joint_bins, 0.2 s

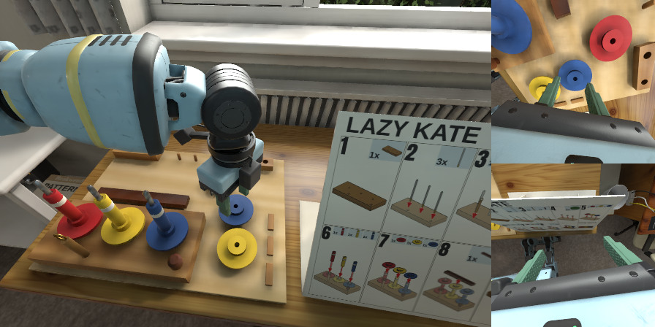R joints 49 115 28 110 -49 115 -147, 320 -418 343, 0 0 -100, 0 -100 0, 110. L joints 140 14 -101 100 102 -81 135, 473 6 68, -1 1 -100, 78 -63 -1, 48. Torso joints 249. Base. Head -3 46. Camera 242 -4 409, 69 -3 -72, -5 -100 0

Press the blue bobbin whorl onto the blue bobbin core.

128 129 128 127 128 128 127 255 126 127 128 126 126 128 127 111 127 128 128 128 128 128
